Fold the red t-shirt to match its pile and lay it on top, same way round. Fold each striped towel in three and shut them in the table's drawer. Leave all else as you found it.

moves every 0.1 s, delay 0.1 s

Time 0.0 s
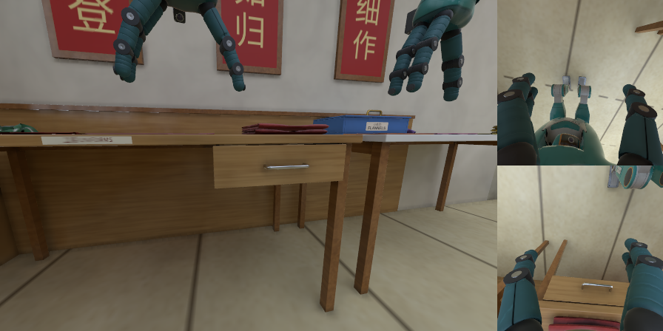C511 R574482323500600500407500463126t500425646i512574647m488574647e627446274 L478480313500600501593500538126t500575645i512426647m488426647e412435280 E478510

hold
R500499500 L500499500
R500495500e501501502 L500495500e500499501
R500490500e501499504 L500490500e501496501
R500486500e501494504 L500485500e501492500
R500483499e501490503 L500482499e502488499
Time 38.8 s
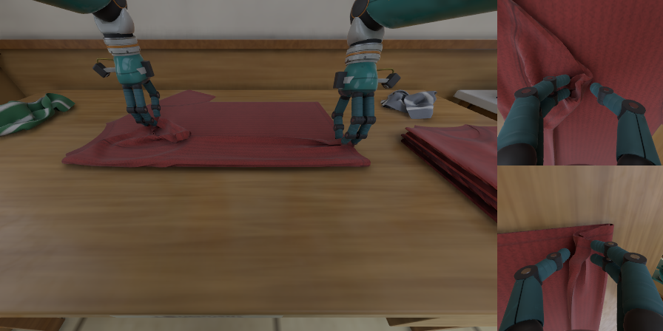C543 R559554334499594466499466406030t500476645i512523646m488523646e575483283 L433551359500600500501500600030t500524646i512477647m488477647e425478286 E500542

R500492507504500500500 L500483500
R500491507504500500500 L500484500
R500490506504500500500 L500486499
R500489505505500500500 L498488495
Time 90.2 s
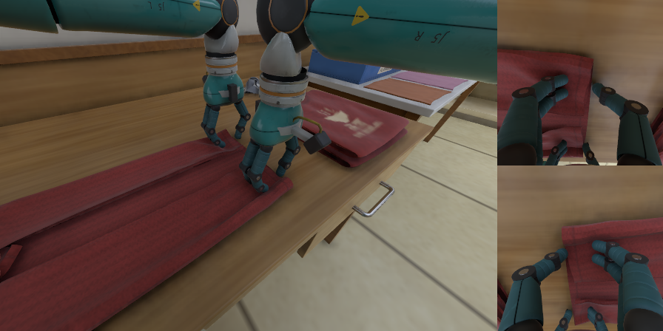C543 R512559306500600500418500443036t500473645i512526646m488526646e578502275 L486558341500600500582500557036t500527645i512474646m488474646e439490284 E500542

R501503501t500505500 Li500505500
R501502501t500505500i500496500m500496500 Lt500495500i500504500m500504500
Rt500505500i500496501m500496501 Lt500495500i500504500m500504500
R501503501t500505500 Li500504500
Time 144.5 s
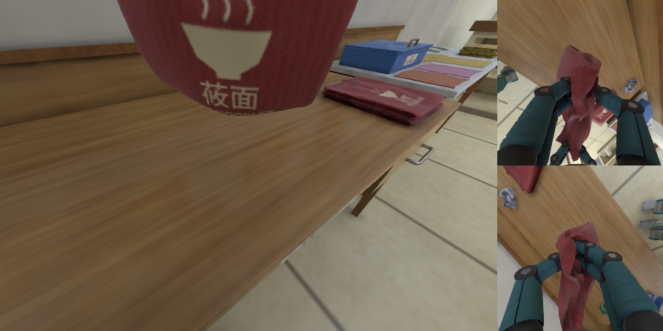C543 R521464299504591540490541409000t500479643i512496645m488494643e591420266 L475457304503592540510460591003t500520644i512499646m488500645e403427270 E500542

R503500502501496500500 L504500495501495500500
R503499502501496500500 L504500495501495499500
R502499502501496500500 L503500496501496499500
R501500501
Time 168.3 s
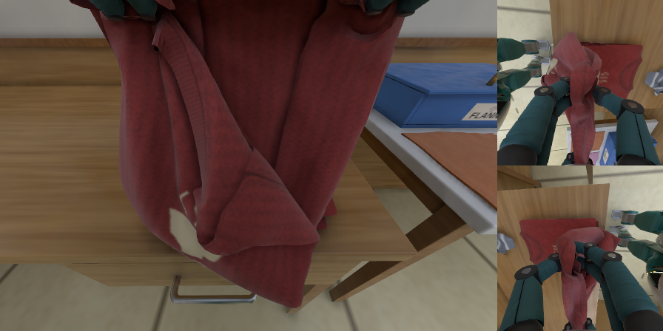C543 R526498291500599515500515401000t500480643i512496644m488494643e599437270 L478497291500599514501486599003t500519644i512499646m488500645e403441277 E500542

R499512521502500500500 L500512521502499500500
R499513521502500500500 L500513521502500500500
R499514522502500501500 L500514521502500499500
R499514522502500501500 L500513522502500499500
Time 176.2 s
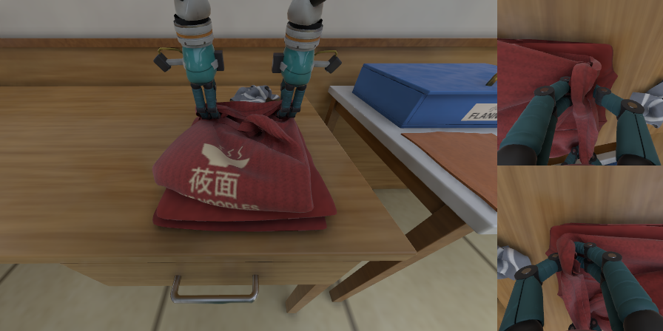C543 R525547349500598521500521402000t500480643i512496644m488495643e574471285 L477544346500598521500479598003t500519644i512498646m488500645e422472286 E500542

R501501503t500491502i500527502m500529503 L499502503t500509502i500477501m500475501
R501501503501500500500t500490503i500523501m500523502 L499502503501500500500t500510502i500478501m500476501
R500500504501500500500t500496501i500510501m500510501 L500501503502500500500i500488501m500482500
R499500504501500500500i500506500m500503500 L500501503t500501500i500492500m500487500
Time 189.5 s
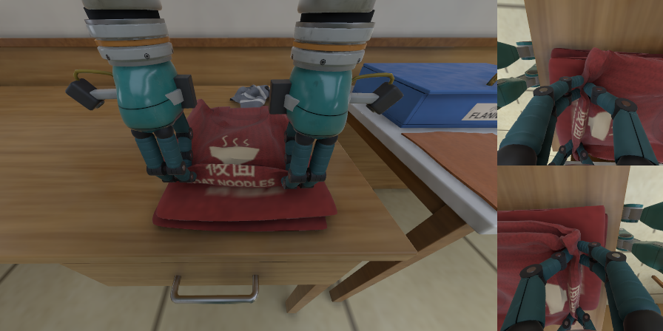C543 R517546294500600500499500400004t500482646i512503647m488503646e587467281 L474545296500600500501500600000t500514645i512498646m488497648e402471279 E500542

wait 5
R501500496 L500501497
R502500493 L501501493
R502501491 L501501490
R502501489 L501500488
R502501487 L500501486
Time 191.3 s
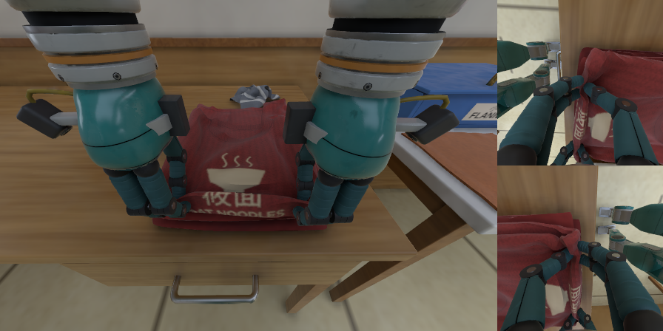C543 R519546281500600500499500400004t500482646i512503647m488503646e590468280 L475545282500600500501500600000t500514645i512497646m488497648e402472279 E500542

R500500499500500500500
hold
L500500500
R501500499
R500500496 L500500497500499500500
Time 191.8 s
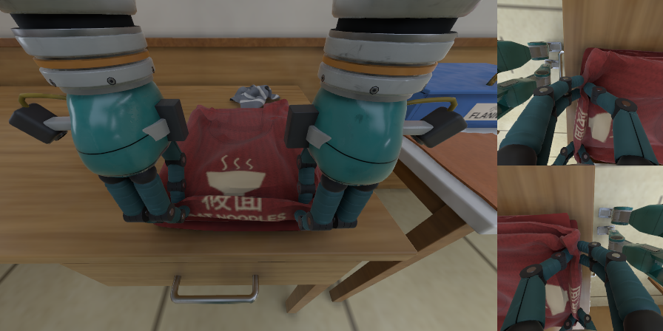C543 R519546280500600500500500400004t500482646i512503647m488503646e590468280 L475545281500600500500500600000t500514645i512497646m488497648e402473279 E500542

R500501492 L500501494
R500501489 L500501492
R500501488 L500501491e500498500
R500501488 L500501491
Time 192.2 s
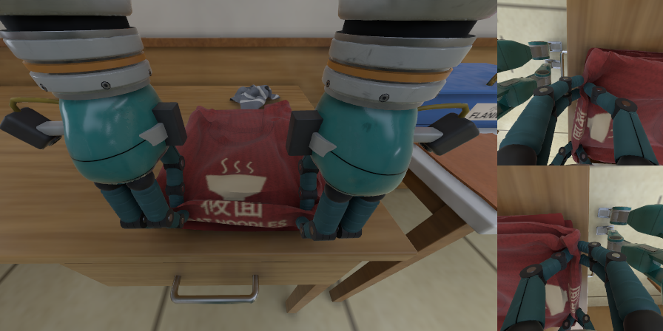C543 R519546277500600500500500400004t500482646i512503647m488503646e590469280 L475546279500600500500500600000t500514645i512497646m488497648e402473279 E500542

R500501490 L500501493
R500501494 L500501496500500500500
hold
hold
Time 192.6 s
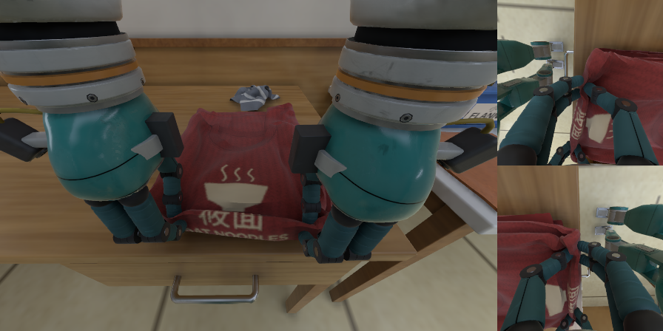C543 R518547273500600500500500400004t500482646i512503647m488503646e590470280 L475546276500600500500500600000t500514645i512497646m488497648e402473279 E500542

hold
Rt500515494 Lm500512494
Rt500510496i500496497m500498498 Lt500492496i500502497m500505496
Rt500501498i500510499m500510500 Lt500502499i500489500m500491499
Rt500495500i500519500m500518501 Lt500510500i500481500m500482499
Rt500493500i500519500m500518500 Lt500511501i500481501m500481500
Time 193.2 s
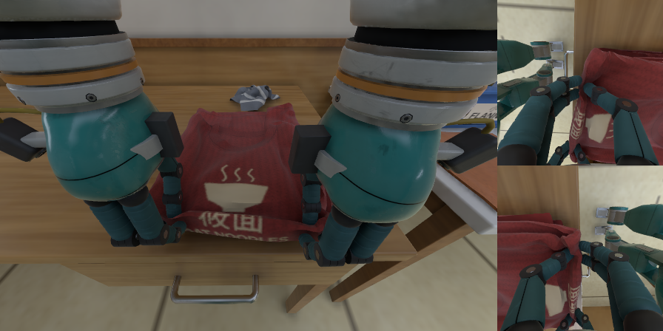C543 R518547273500600500500500400008t500482645i512507646m488508646e590470280 L475546276500600500500500600004t500514645i512493646m488493647e402473279 E500542

Rt500493501i500515500m500514500 Lt500511501m500485500
Rt500496500i500507500m500506500 Lt500504500i500494500m500493500
Rt500499500i500502500 L500500500t500502500m500498500
hold
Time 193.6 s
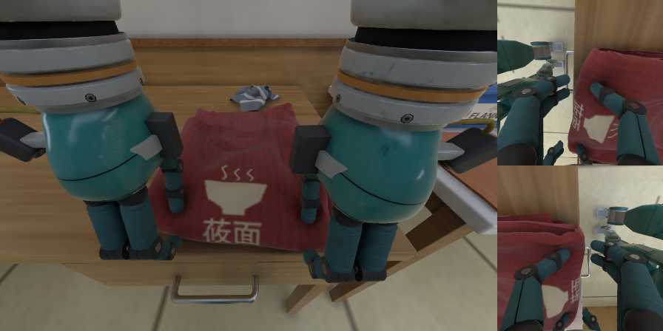C543 R519547273500600500500500400031t500475645i512524646m488524646e590470280 L475546276500600500500500600031t500524645i512477647m488476647e402473279 E500542

Rm500499500
R499499499
L500499499
hold
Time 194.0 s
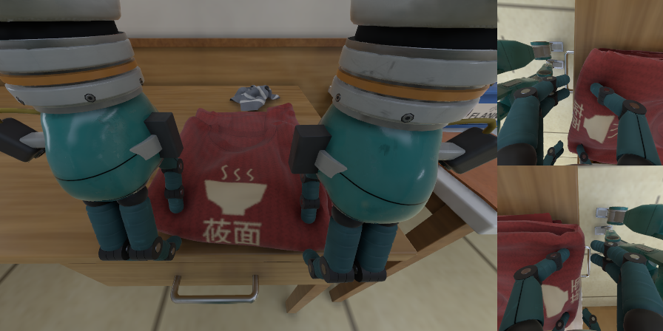C543 R518547273500600500500500400031t500475645i512523646m488523647e590470280 L475546276500600500500500600031t500524645i512477646m488477647e402473279 E500542

hold
R500499500 L499500500
Lt500499500
L500500499
hold
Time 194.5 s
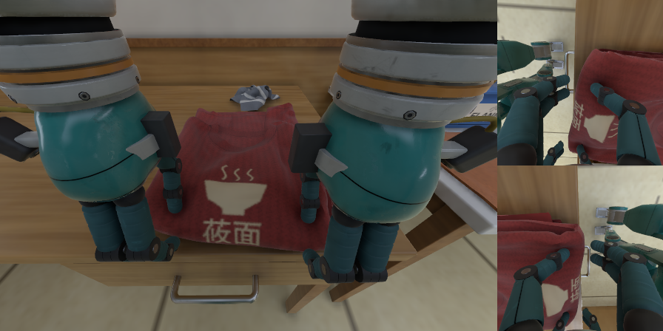C543 R518546273500600500500500400031t500475645i512523646m488523647e589469280 L475546276500600500500500600031t500524645i512477646m488477647e402473279 E500542

L500500500
hold
Lt500501500
R500499499 L500499500
R500494500e500493501 L500494500
R500488501e501488501 L500488501501501499500
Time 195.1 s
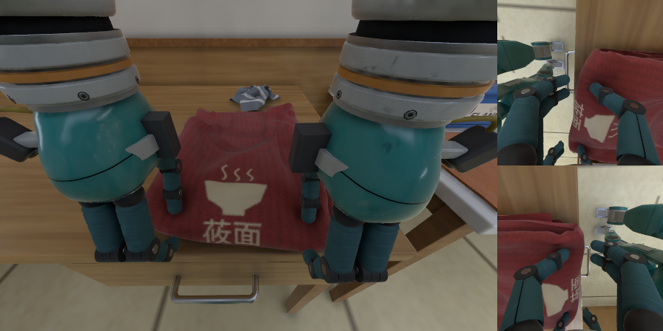C543 R518546272500600500500500400031t500475645i512523646m488523647e589469280 L475546275500600500500500600030t500524645i512477646m488477647e402473279 E500542

R500483501 L500483501
R500481502 L500481502500500500500
R500480504 L500481503
R500481505 L500482505
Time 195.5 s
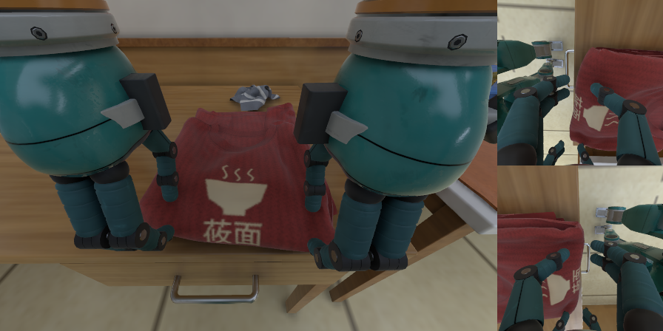C543 R518539273500600500500500400031t500475645i512523646m488523647e590464280 L475539276501600501500499600031t500524645i512477646m488477647e401468279 E500542

R501482508 L500482508
R501484512 L499484513
R502484519 L498485519
R503485525 L498485526
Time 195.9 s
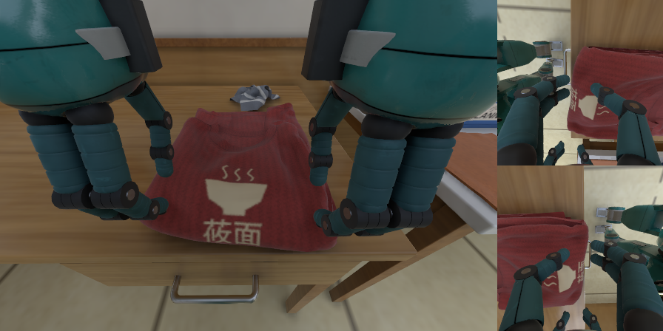C543 R519531276500600500500500400031t500475645i512523646m488523647e591459279 L475531279500600500500500600031t500524645i512477646m488477647e400464278 E500542

R504486531 L498486531
R505488535 L497488535
R504491536 L497492536
R503494536 L497495535e505495503
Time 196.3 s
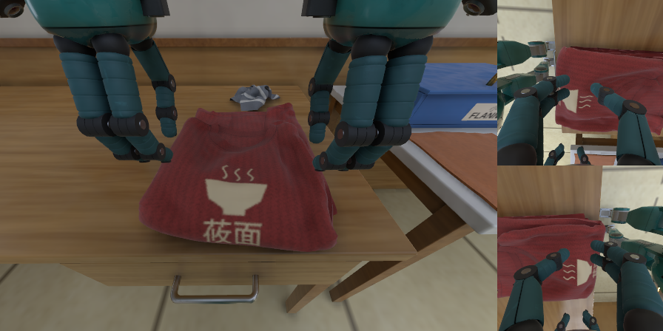C543 R521525289500600500500500400031t500475645i512523646m488523647e593456278 L474525292500600500500500600031t500524645i512477646m488477647e400460278 E500542

R503498534e496497502 L498498533
R503500532 L499499532
R502500531 L498500531
R502501530 L498501530
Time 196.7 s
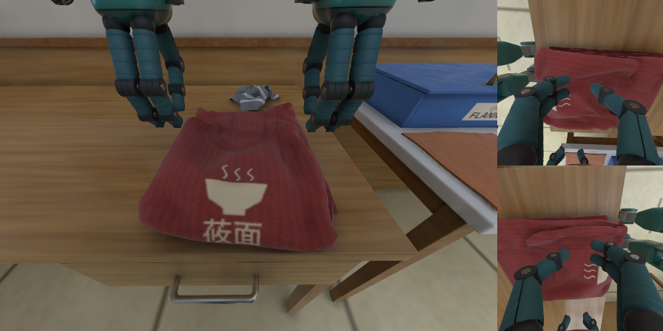C543 R522524304500600499500499400031t500475645i512523646m488523647e591455279 L473523307500600500500500600031t500524645i512477646m488477647e403459280 E500542

R501502529 L499502529
R501503527 L499503527
R501503526 L499504525
R501504524501500501500 L499504524
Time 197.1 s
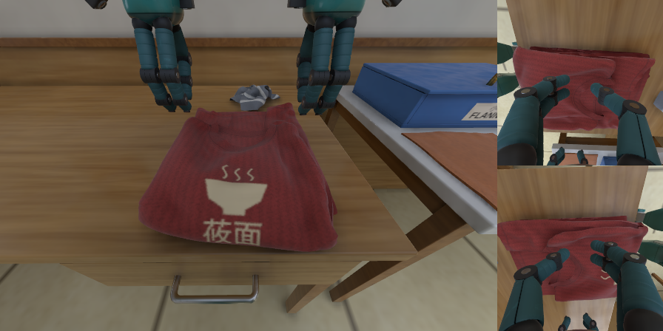C543 R524524316500600499500499400031t500475645i512523646m488523647e588457281 L472524319500600500500500600031t500524645i512477646m488477647e407461282 E500542

R501505522 L500505521
R500505520 L500505519
R500504516 L499505516
R500503513 L499504513
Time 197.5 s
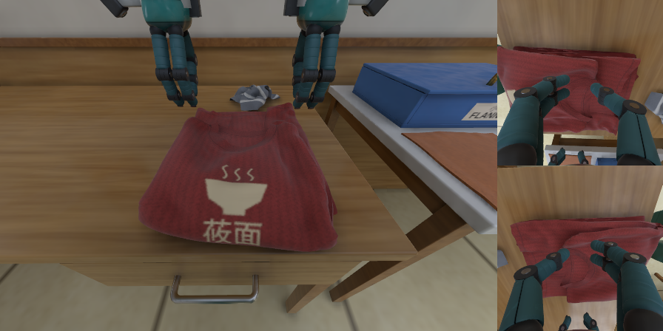C543 R524526326499600500500500400031t500475645i512523646m488523647e584459283 L472526328500600500500500600031t500524645i512477646m488477647e412462284 E500542

R501502508 L500502507
hold
L500500500
L500500500
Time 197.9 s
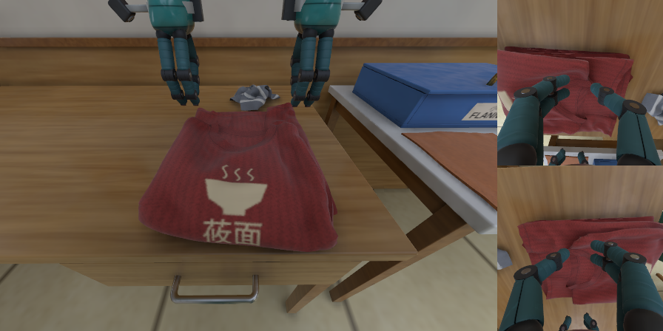C543 R525527329499600500500500400031t500475645i512523646m488523647e582460283 L472527332500600500500500600031t500524645i512477646m488477647e414463284 E500542

R499501500t500497500i500503500m500504500 L500501500t500502500i500498500m500498500
R498504501 L500504501
R497508501m500503500 L500508502
R496511502 L500512503
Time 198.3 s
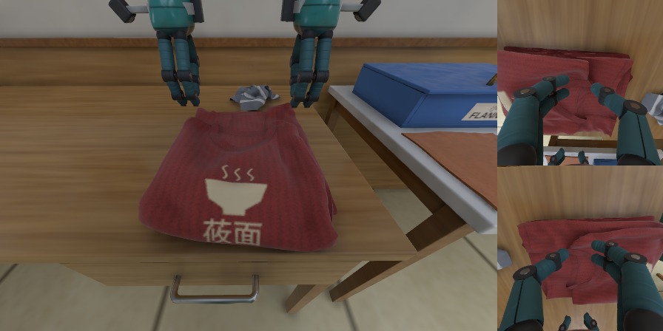C543 R524528330499600500500500400034t500474645i512525647m488525647e582460283 L472528332500600501500499600033t500526645i512476646m488475647e414463285 E500542

R495514502 L500514504
R495517502 L500516504
R496519501500500499500 L500518503
R497519500 L500519501
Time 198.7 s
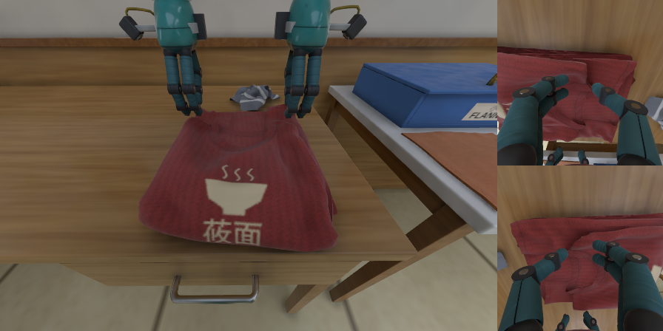C543 R522534330500600500500500400037t500473645i512526647m488526647e579463284 L472534334500600500500500600034t500526645i512475646m488475647e416467285 E500542

R498518500 L500519500
R499517500 L500518500
R500516500 L500516500
R500513500 L500512500
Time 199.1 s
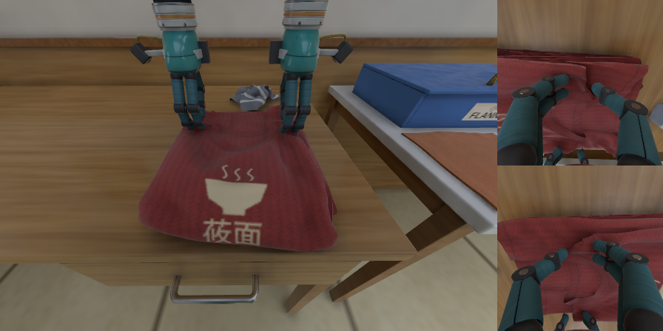C543 R521542330501600500500500400037t500473645i512526647m488526647e577468285 L472542334500600500500500600034t500526645i512475646m488475647e417471285 E500542

R500511500 L500510500
R500506500 L500506500
R500502500
Li500499501
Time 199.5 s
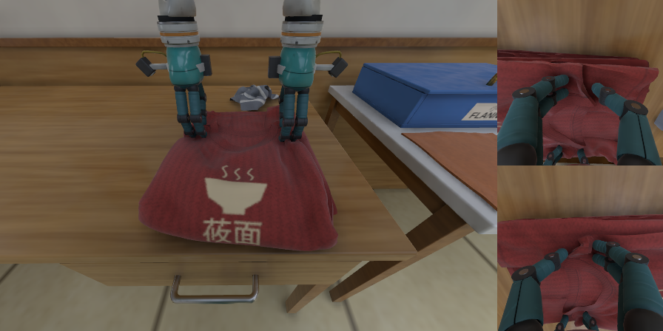C543 R522546330501600500500500400037t500473645i512526646m488526647e576470285 L472546334500600500500500600034t500526645i512475646m488475647e417473285 E500542

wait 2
Rt500504500i500496500m500496500 Lt500496500i500503500m500505500
Rt500505500i500495500m500495500 Li500505500
Rt500505500 Lt500495500i500505500m500505500
Rt500505500i500495500m500495500 Lt500496500i500505500m500506500
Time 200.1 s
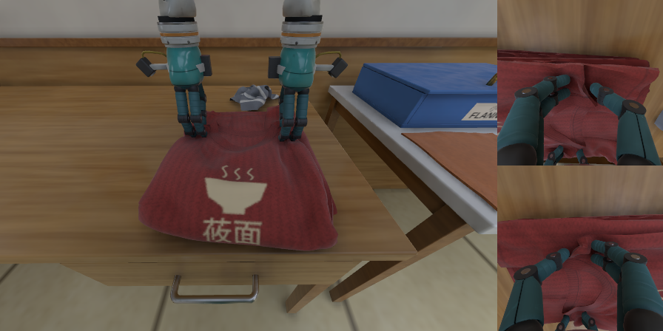C543 R522546330501600500500500400030t500476645i512524647m488523647e576470285 L472546334500600500500500600028t500523645i512478647m488478647e417473285 E500542

Rt500505500i500495500m500495500 Lt500496500i500505500m500506500
Rt500505500i500495500m500495500 Lt500496500i500505500m500506500
Rt500505500i500495500m500495500 Lt500496500i500505500m500506500
Rt500505500i500495500m500495500 Lt500496500i500505500m500506500
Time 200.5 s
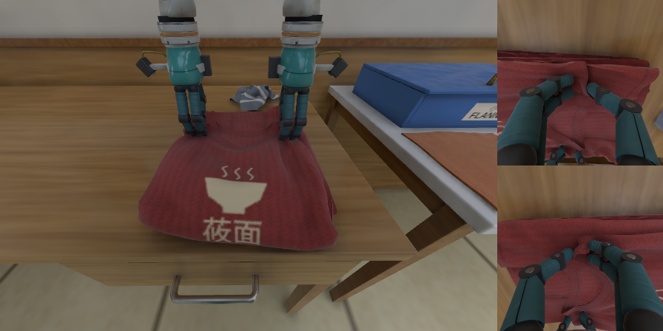C543 R522546330501600500500500400020t500482645i512519647m488518647e577470285 L472546334500600500500500600018t500518645i512483647m488484647e417473285 E500542

Rt500505500i500495500m500495500 Lt500496500i500505500m500506500
Rt500505500i500495500m500495500 Lt500496501i500506500m500506500
Rt500505500i500495500m500495500 Lt500496500i500506499m500506499
Rt500505500i500494500m500495500 Lt500495500i500506499m500506499
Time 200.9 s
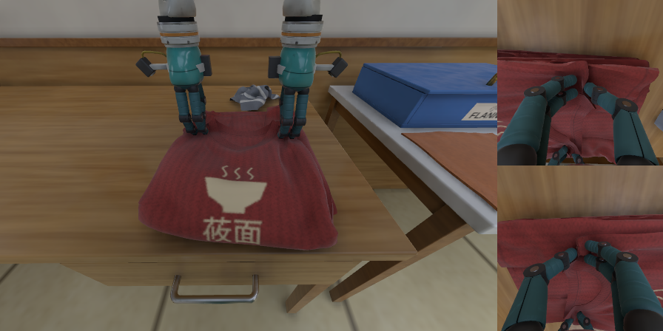C543 R522546330501600500500500400009t500487645i512514647m488512647e577470285 L472546334500600500500500600008t500514646i512488647m488490647e417473285 E500542

Rt500505500i500494500m500495500 Lt500494500i500506500m500506500
Rt500505500i500494500m500495500 Lt500495500m500505500
Rt500505500i500493499m500494500 Lt500494500i500505500m500505500
Rt500506499i500493499m500494499 Lt500493499i500506499m500505499
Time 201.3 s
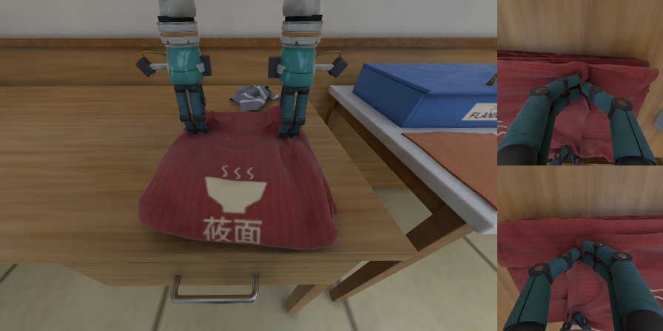C543 R522546330501600500500500400000t500492646i512509648m488508647e577470285 L472546334500600501500499600000t500510646i512493647m488495648e417473285 E500542

Rt500507499i500493499m500493499 Lt500493499i500506499m500505499
Rt500502499i500492499m500493499 Lt500491496i500506497m500508496
Rt500508497i500493497m500494497 Lt500481490i500515493m500517492
Rt500519490i500484492m500485492 Lt500472483i500522488m500524487
Rt500529483i500478488m500478488 Lt500470481i500523487m500526486
Rt500530481i500475486m500476487 Lm500525486
